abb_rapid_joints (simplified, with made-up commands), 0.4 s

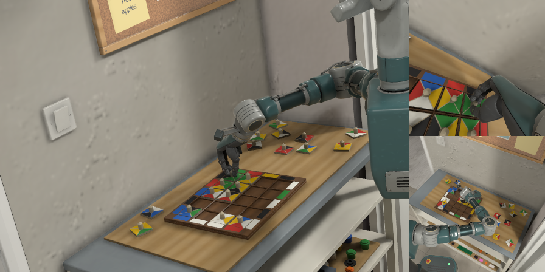R joints 62 69 -71 109 42 -79 81, 543 -344 871, 0 1 -100, 80 -61 0, 6, tips 15 34 124, 24 54 125, 6 56 125, -10 42 58, -22 41 52. Torso joints 652. Base. Camera 43 1323 1691, 30 -88 -37, -95 -26 -16
MoveAbsJ [61.9,68.6,-70.7,108.7,41.8,-78.7,81.0], v10, fine, tool0;
g_MoveTo 6.1;
Set_thumb [14.7,34.1,124.4];
Set_index [24.0,54.3,125.4];
Set_middle [6.1,56.2,125.0];
Set_ring [-10.0,42.3,57.5];
Set_little [-21.9,40.6,52.3];
Set_torso [652.2];
Set_base [0.0,0.0,0.0];

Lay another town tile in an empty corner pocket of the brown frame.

MoveAbsJ [63.3,68.6,-69.7,109.0,43.1,-81.7,80.7], v40, fine, tool0;
g_MoveTo 13.3;
Set_thumb [14.6,30.0,124.5];
Set_index [24.3,57.4,125.6];
Set_middle [6.1,59.4,125.2];
Set_ring [-10.2,41.8,58.1];
Set_little [-21.6,40.6,52.3];
Set_base [-0.2,0.0,0.0];
